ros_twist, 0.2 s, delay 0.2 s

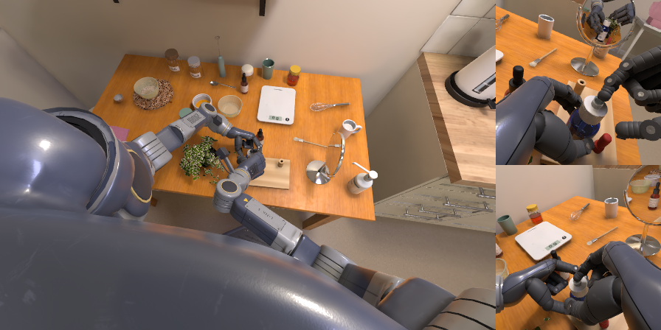R 390 149 143, 53 47 -70, 69 -73 3, 15, tips 15 25 124, 17 67 125, 6 44 74, -10 41 66, -21 39 59. L 413 141 75, -60 -57 -56, -69 73 0, 37, tips 14 -19 124, 24 -70 125, 6 -71 125, -10 -43 56, -22 -42 50. Base. Head 22 66. Camera 85 23 783, 38 15 -91, 38 -93 0

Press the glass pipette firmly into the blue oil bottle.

right_twist: {linear: {x: 0.000, y: -0.001, z: 0.075}, angular: {x: 0.00, y: 0.00, z: 0.00}}
right_gripper: {position: 0.017}
right_thumb: {thumb_x: 0.000, thumb_y: 0.000, thumb_z: 0.000}
right_index: {index_x: -0.010, index_y: 0.004, index_z: 0.003}
right_middle: {middle_x: 0.000, middle_y: 0.000, middle_z: 0.000}
right_ring: {ring_x: 0.000, ring_y: 0.000, ring_z: 0.000}
right_little: {little_x: 0.000, little_y: 0.000, little_z: 0.000}
left_twist: {linear: {x: 0.002, y: 0.000, z: -0.001}, angular: {x: 0.00, y: 0.00, z: 0.00}}
left_gripper: {position: 0.023}
left_thumb: {thumb_x: 0.000, thumb_y: 0.000, thumb_z: 0.000}
left_index: {index_x: 0.000, index_y: 0.000, index_z: 0.000}
left_middle: {middle_x: 0.000, middle_y: 0.000, middle_z: 0.000}
left_ring: {ring_x: 0.000, ring_y: 0.000, ring_z: 0.000}
left_little: {little_x: 0.000, little_y: 0.000, little_z: 0.000}
cmd_vel: {linear: {x: 0.000, y: 0.000}, angular: {z: 0.00}}
head: {pan: 0.00, tilt: 0.00}
